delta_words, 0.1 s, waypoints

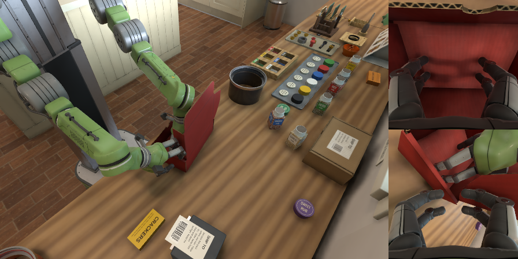R -67 637 404, 52 72 46, 66 -68 32, 29, tips 18 -23 131, 18 21 130, -18 23 131, -18 -23 130. L -42 710 514, 0 100 -1, 48 1 88, 95, tips 19 56 146, 18 -56 147, -18 -57 147, -18 57 146. Base. Camera 727, 0 77 64, 100 0 0

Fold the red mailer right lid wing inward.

R right 3 down 2 tipaway 0 open 1i500501500m500500500r500500501 L left 1 down 15 away 3 tipaway 1 ccw 1 open 1t500500500i500499501m500500500r500497501 B500500500
